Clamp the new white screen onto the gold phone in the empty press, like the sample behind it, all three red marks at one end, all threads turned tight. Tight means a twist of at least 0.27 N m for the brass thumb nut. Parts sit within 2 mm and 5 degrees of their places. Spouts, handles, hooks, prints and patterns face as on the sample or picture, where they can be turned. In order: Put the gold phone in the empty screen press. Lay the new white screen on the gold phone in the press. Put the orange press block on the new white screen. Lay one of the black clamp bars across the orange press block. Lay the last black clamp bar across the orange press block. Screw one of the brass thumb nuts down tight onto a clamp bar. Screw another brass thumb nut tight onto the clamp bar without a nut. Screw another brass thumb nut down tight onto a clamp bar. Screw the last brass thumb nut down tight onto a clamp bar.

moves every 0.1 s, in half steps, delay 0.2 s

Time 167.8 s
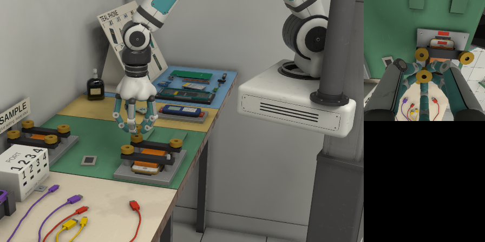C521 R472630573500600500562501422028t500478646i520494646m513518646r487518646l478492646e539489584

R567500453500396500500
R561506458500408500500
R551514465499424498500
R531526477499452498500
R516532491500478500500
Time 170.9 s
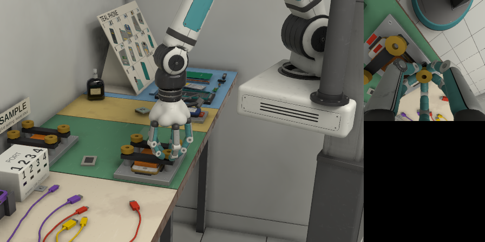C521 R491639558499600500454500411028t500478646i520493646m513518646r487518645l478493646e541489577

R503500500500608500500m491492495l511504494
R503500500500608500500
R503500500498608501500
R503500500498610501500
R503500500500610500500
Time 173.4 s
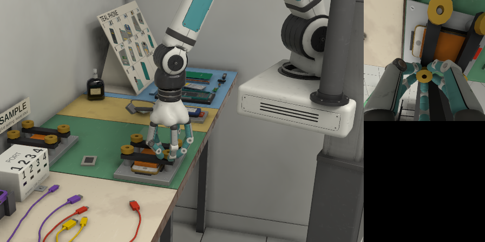C521 R491639558500600500581500558031t500477646i522494646m514520647r486519646l477492646e540489577

R503498500500396500500t500498500i501498500m501501500r499502500l498500500
R503498500500392500500i500498499l499500500
R501498502500392500500
R501498502500392500500r500500499
R501500502500392500500
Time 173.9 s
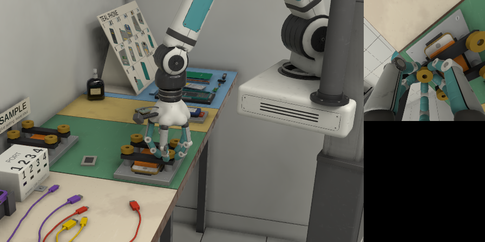C521 R491639558500600500505500600035t500474646i524492646m515521647r485521646l476492646e541489577

R503500500500392500500
R503498500500394500500i501500500m501501500r499500501
R501498502500394500500t500499500i502500500r499501501l499500500
R501498502500392500500
R501498502500392500500
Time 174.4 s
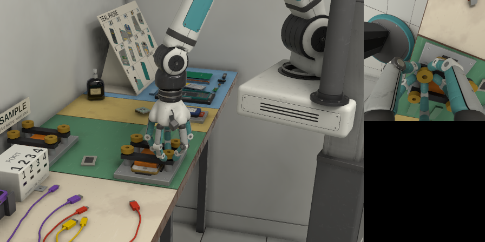C521 R491639558500600500419500559036t500474646i524492646m515521647r485521646l476492646e541490577

R503498500500392500500t500499501i501500501r499501501
R503498500500392500500
R501498502500392500500l499500501
R501498502500392500500l499500500
R501498502500392500500
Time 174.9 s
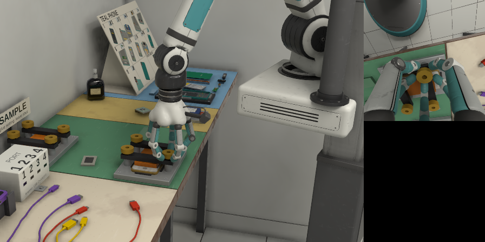C521 R491639558500600500407500464038t500473647i526492647m516522647r484522647l475492646e541489577

R503498500500394500500
R503498500500394500500
R503500500500392500500
R501500502500392500500
R500498500500392500500
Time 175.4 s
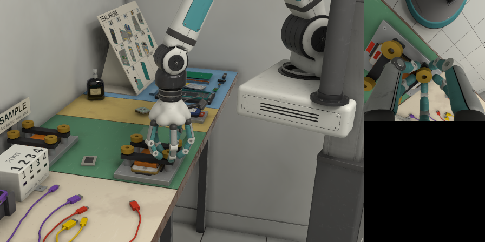C521 R491639558500600500479500402038t500473647i526492647m516522647r484522647l474492646e541489577

R501498502500392500500
R503498500500392500500
R503498500500392500500
R501498502500392500500
R501498502498392501500
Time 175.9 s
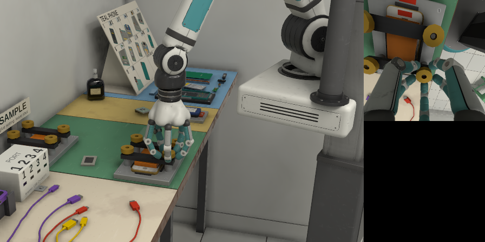C521 R491639558500600500571500430038t500473647i526492647m516522647r484522647l474492646e540490577

R503498500498394501500
R503498500501394502500
R501498502501420502500
R501500502500462500500
hold
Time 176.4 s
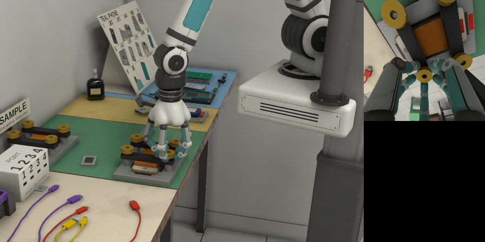C521 R491639558500600500599500514038t500473647i526492647m516522647r484522647l474492646e541489577

hold
Rt500501500i499500500m500499500
R503498500500502500500t500504500i496501500m498496500r502497500l503501501
R503498500500504500500t500505500i495502500m497496500r503496500l504501501
R501498502500508500500t500505500i494502500m497496500r503496500l504501500
R501498502500516500500t500501499i498501499m499499499r501499499l502500499
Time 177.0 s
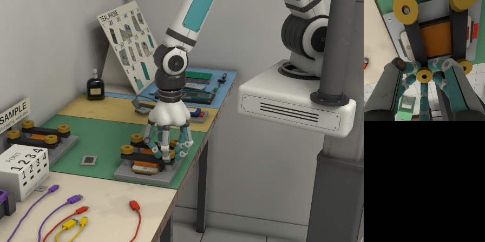C521 R491640558500600500599500516033t500476647i524492647m514519647r485520647l476492647e540490577

R503498500500550500500t500504498i494502496m496495497r503496497l505502497
R503498500498586501500t500506497i491503495m495493496r505493496l508502496
R503498500498604501500t500506497m494493495l508502496
R503496500500606500500t500507497i489504495m493492495r505493496l509502496
R503496500500608500500t500507496i489505494m493491494r506492495l511502495
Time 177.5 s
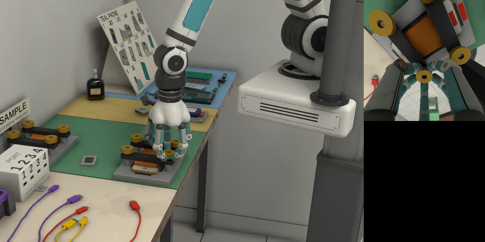C521 R491640558500600500593500462028t500478646i522493646m513517646r487518646l478493646e540490577

R501496502500608500500m493492495
R501496502500608500500
R503496500500608500500
R503496500500608500500
R503496500500608500500
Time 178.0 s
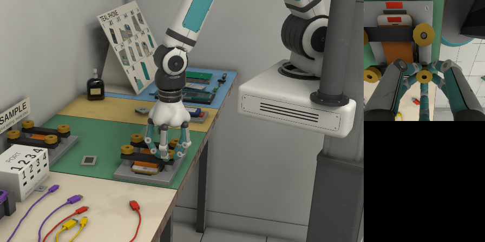C521 R491640558500600500519500402028t500478646i522493646m513517646r487518646l478493646e540490577

R503496500500608500500
R503496500500608500500
R503496500500608500500
R503496500500608500500
R504496502500608500500
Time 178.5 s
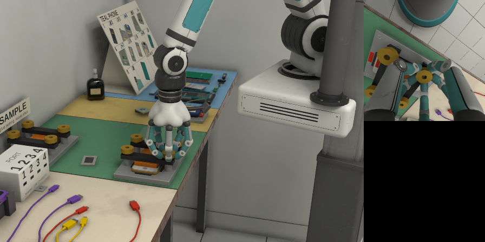C521 R491640558500600500428500431028t500478646i522493646m513517646r487518646l478493646e540490577

R504496502500608500500
R503496500500608500500
R503496500498608501500
R503496500498608501500
R503494500500608500500
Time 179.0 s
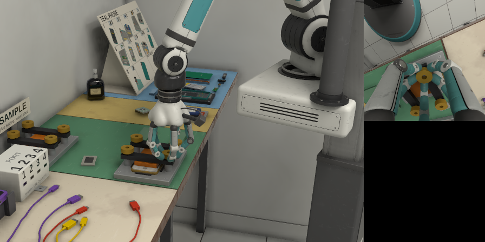C521 R491640558500600500403500523028t500478646i522493646m513517646r487518646l478494646e540490577

R503494500500608500500
R503496500500608500500
R503494500500608500500
R503494500500606500500
R503496500498606501500
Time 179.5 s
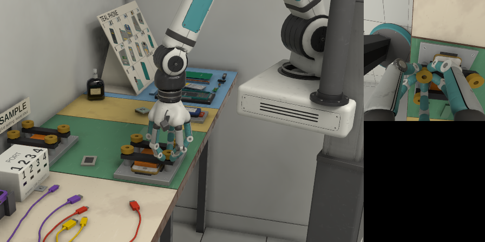C521 R491640558500600500466500594028t500478646i522493646m513517646r487518646l478494646e540490577

R503494500498608501500
R503494500500608500500
R503494500500608500500
R503494500501608502500t500507497i489503494m492492494l510501495
R503494500501580502500
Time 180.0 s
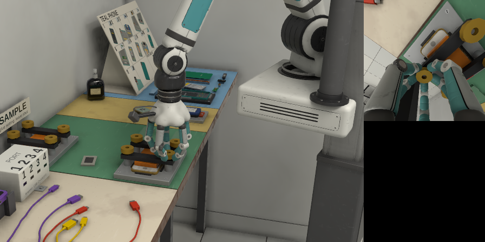C521 R491640558500600500560500580028t500478646i522493646m513517646r487518646l478494646e540490577

R503494500500538500500
hold
hold
Rt500504498i493503497m495495497r504496498l507500497
hold
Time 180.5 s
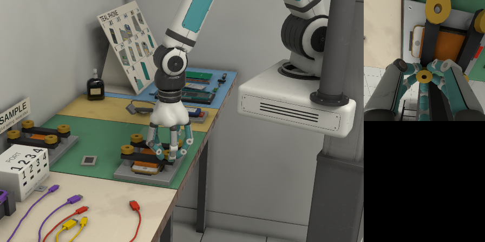C521 R491640558500600500585500553028t500478646i522493646m513517646r487518646l478493646e540490577

Rt500502499i496501499m498498499r502498499l503500499
R503496500500496500500t500501500i499500500m500499500r500499500l500501500
R503496500500494500500t500499500i500500499m500500499r500500499l499500500
R503496500500492500500i500500499m500500499r500501499
R503496500498466501500t500499499i501500499m500501499r500501499l499499499
R503498500498426501500t500499500i501499500m501501500r499502500l498499500
R501498502500400500500t500498500i501499500m501501500
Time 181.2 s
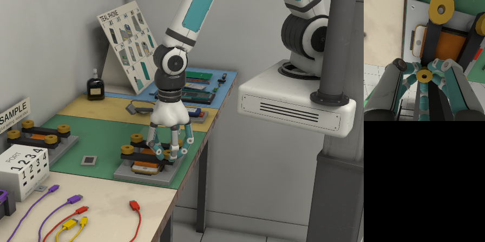C521 R491640558500600500577500563031t500476646i524493646m514519646r486519645l477493646e540490577

R501498502500394500500m501501500l499500500
R501498502500394500500
R503498500500392500500m501501500
R503498500500392500500t500499500i501500500r499501500l499500500
R501498502500392500500m501501500
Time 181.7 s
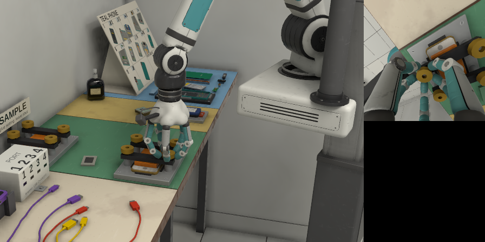C521 R491639558500600500493500600035t500474646i525492646m515520646r485520646l476492646e540490577

R501498502500392500500
R501498502500392500500r500501501l499499501
R503500500500392500500m500501501r500501501
R503500500500392500500
R503498500500392500500
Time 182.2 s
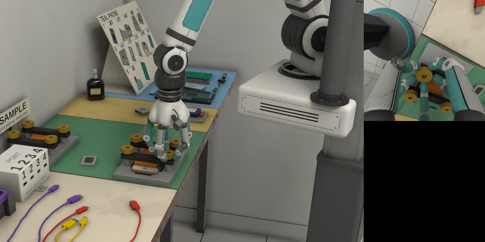C521 R491639558500600500412500548038t500473646i526492646m516521646r484522646l474492646e540490577

R501498502500394500500
R501498502500394500500
R501498502500392500500
R503498500500392500500
R503498500500392500500
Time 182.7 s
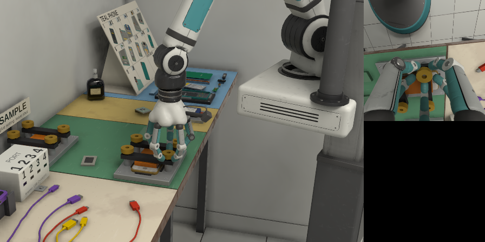C521 R491639558500600500412500453038t500473646i526492646m516522647r484522647l474491647e540490577

R501498502500392500500
R501498502500392500500
R501498502500392500500
R503498500500392500500
R503498500500394500500
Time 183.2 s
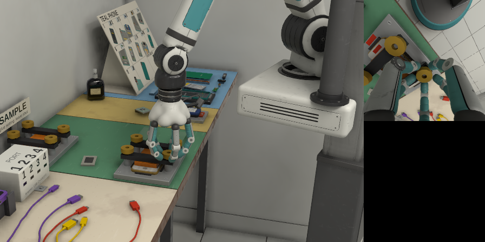C521 R491639558500600500492500400038t500473646i526492646m516522647r484522647l474491647e540490577

R503498500500394500500
R501498502500392500500
R501498502500392500500
R501500502500392500500
R503500500500392500500
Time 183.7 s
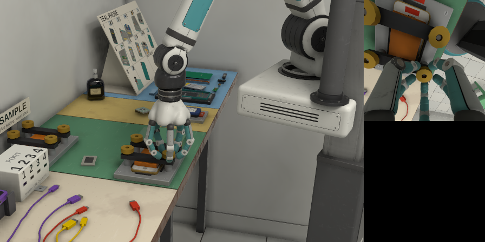C521 R491639558500600500579500438038t500473646i526492646m516522647r484522647l474491647e540490577

R503498500500392500500
R503498500498406501500
R501498502498446501500
R502498503500482500500
hold
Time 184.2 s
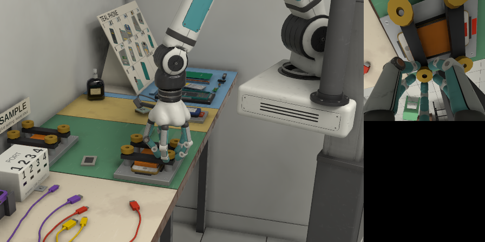C521 R491640558500600500599500517038t500473646i526492646m516522647r484522647l474491647e540490577

hold
R500498500500502500500t500501501i498501501m498497500r501498500l503501500
R500498500500504500500t500504501i496501501m497495500r503496500l505502500
R503498500500508500500t500504500i495501500m497495500r503496500l505502500
R504498502500516500500i497501499m499498499l503501499
R503498500500550500500t500503498i495502497m496496497r502496498l504501498
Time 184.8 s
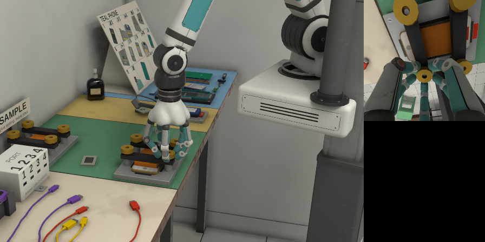C521 R491639558500600500599500516033t500475647i524492647m514520647r486520647l477492647e540490577

R501500502500586500500t500507496i491504495m494492495r505493495l508502495
R501498502501604502500t500509496i489504494m492490494r506490494l511503494
R503498500501608502500
R503496500498608501500m494491495
R501496502498608501500
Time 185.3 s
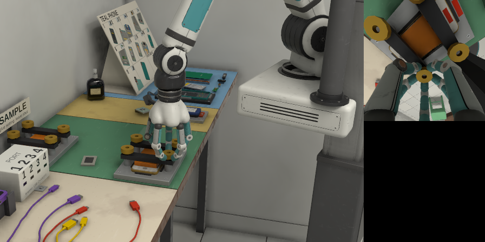C521 R491640558500600500588500453029t500477646i521493646m513518646r487518646l479494646e540490577

R501496502500608500500r505491495
R503496500500608500500
R501496502500608500500
R501496502500608500500
R503496500500608500500
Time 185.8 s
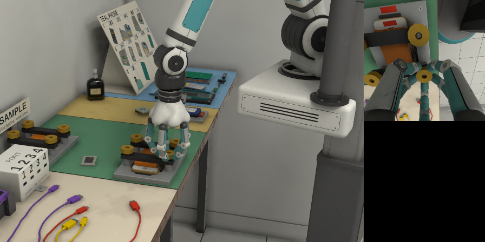C521 R491640558500600500509500400029t500477646i521493646m513517646r487518646l479494646e540490577

R503496500500608500500
R501496502500608500500
R503496500500608500500
R503496500498608501500t500508496i491505496r504490495l510501496
R503496500498606501500
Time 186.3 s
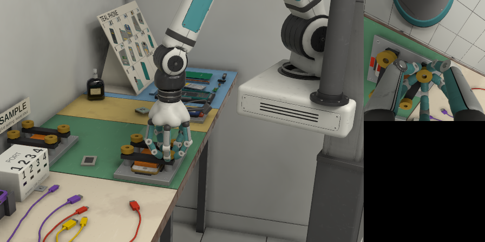C521 R491640558500600500421500438029t500477646i521493646m513517646r487518646l479494646e540490577

R503496500500606500500
R503496500500608500500
R503496500500608500500
R504496502500608500500
R503496500500608500500
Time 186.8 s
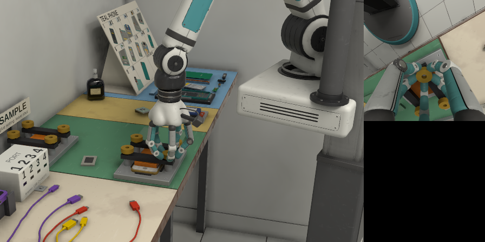C521 R491640558500600500405500532029t500477646i521493646m512518646r487518646l479493646e540490577

R503496500500608500500
R503496500500608500500i491503495m495491495l510503495
R503496500500608500500
R503496500500608500500
R503496500501608502500
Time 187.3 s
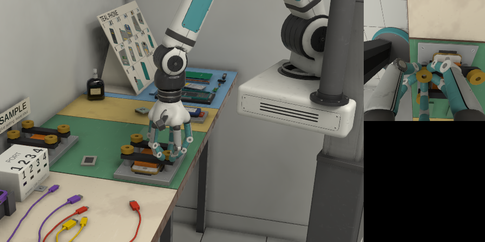C521 R491640558500600500475500597029t500477646i521493646m512518646r487518646l479493646e540490577

R503496500501608502500
R503496500498608501500
R503496500498608501500
R503494500500580500500
R503494500500538500500i492506496r503489495l511500495
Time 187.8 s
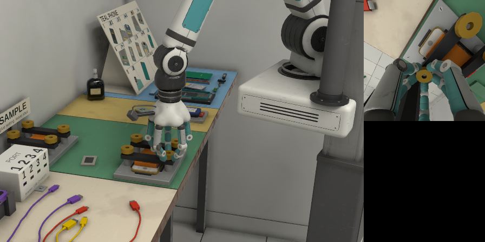C521 R491640558500600500568500573029t500477646i520492646m514517646r488519646l479494646e540490577

Ri492508495m492494495r502488494l512499494
Rl512498494
Ri493509495m491495495r501487494
hold
Ri493510496m491495496l512497495
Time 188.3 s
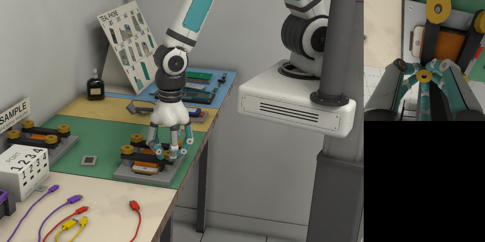C521 R491640558500600500585500553028t500477646i520491646m514516646r489519646l479495646e540490577

R502492499
hold
hold
R503492500500496500500t500505498i494505497m494495497r502492497l508499497
R503492500500490500500t500502499i498502499m498499499r500497499l502500499
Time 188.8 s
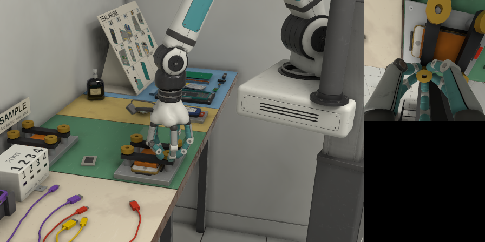C521 R491640558500600500584500554029t500477646i521492646m513517646r488519646l479493646e540490577

R503492500500488500500t500499500i501500500m501500500r500501500l499500500
R503494500500480500500m501500500
R503496500500450500500t500499500i501500500m501500500r500501500
R503498500500420500500m501501500l499500500
R501498502500404500500t500498499i502499499m502501499r499502499l498500499
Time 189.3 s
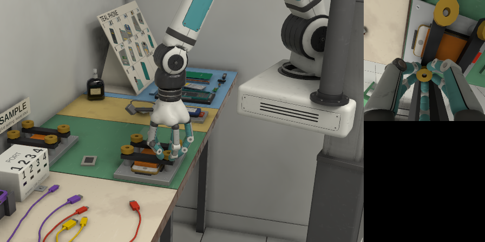C521 R491639558500600500570500571032t500475646i522492647m514519647r487520646l478493646e541489577

R501498502500400500500t500499500r499501500
R501498502500398500500l498500499
R503498500500406500500l499500500
R503498500500440500500t500499500i502500500m500502500r499500500l499499501
Ri502500501m500502501l499499501
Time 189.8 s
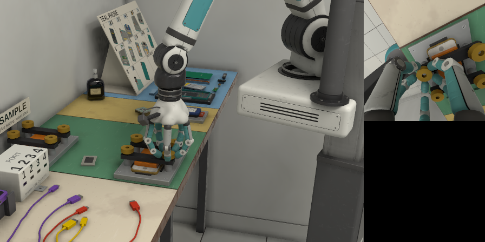C521 R491639558500600500489500599035t500474646i524491646m516520646r486521646l476492645e541489577

Rr498501500
Rl499500501
Rt500499500i500501500
hold
R501500502
R501502502
hold
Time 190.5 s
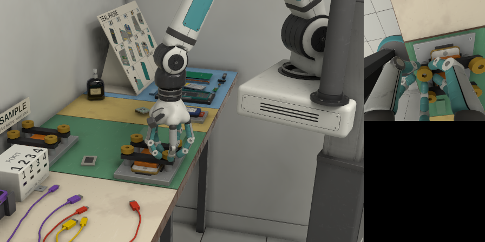C521 R491639558500600500479500598039t500472646i526492647m516522647r484522646l474492647e541489577

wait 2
Rt500503501i497501500m498497500r501498501l504501500
R502498503500504500500t500506501i495501500m497496500r503495501l505502500
R501498502500508500500t500505500m497496500r505492500l505502500
R503498500498514501500t500506500i495502500m497495500r503495500l506502500
R503500500498546501500t500501499i495502499m499499499r503496499l501500499
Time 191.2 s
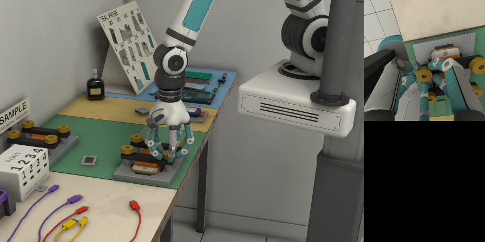C521 R491639558500600500481500598033t500476647i523492647m514520647r485520647l477493647e540490577

R501500502500582500500t500504498i496502498m496495497r503495497l506501497
R501500502500600500500t500510494i488505493m490489492r508487492l513504493
R503500500500602500500t500517492i481508489m487484489r510480488l520506489
R503498500500604500500t500513494i485509491m489488492r506480490l518502491
R503498500500596500500t500514493i484512490m487488491r504477489l520501490
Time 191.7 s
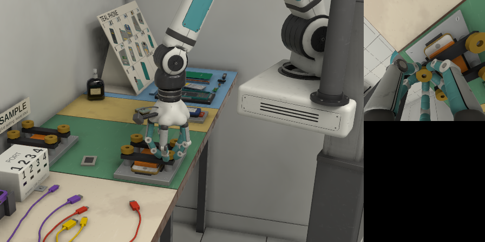C521 R491640558500600500541500591027t500478646i520490646m514516646r491520647l478496646e540490577

R501498502500562500500t500515492i482514488m485486490r504474487l522499489
Rt500516491i481516487m484486489r504473486l523499488
Ri482517487m483487489r502473486
Rr502472486l524498488
Rt500512494i484510490m488489492r505479489l518498491
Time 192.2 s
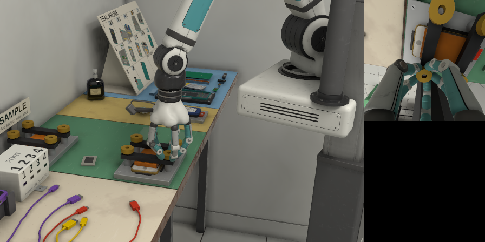C521 R491640558500600500582500557026t500478646i519489646m514515646r493520646l479497646e540490577

R503498500500498500500t500504498i495505497m496496497r501493497l506500497
R503498500500492500500t500499500i501500500m501500500r500501500l500501500
R501498502500490500500l499500500
R501498502500492500500t500499500m500501500r499500500
R501498502500490500500i501500500r499500500l499499500
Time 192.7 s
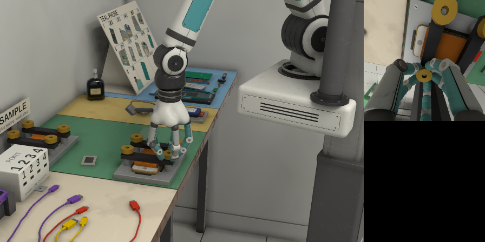C521 R491640558500600500579500562030t500477647i521488647m515516646r493522647l477497647e540490577

R503494500500488500500t500497500i503499500m502502500r498502500l498499500
R503476500t500493500i507499500m504506500r493505500l494497500
R503456500t500490500i510500500m505510500r490506500l491495500
R501440502t500489500i512500500m505511500r489507500l490494500
R501430502t500489500i512499500m506511500r490508500l489494500
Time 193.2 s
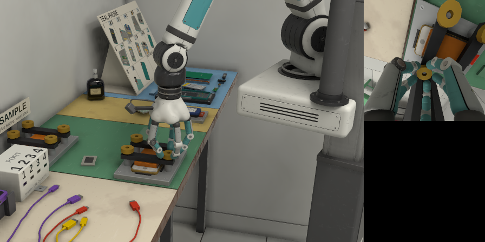C521 R491635558500600500574500567042t500470647i526488646m518521646r487525647l472494647e544487578

R501426502500498500500t500490500i511498500m506510500r492508500l490495500
R501428504500496500500t500494500
R494434515500482500500r497503500
R486444528500468500500
R484464532500462500500
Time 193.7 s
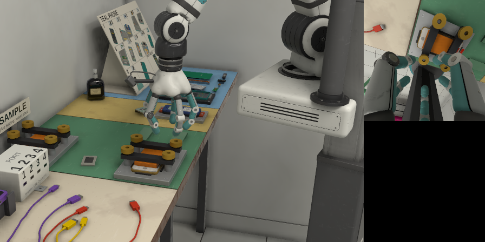C521 R490617559500600500570500571069t500457647i540486646m525534646r476535647l460487647e558481584

R484486529500464500500
R490496517500478500500
hold
hold
hold
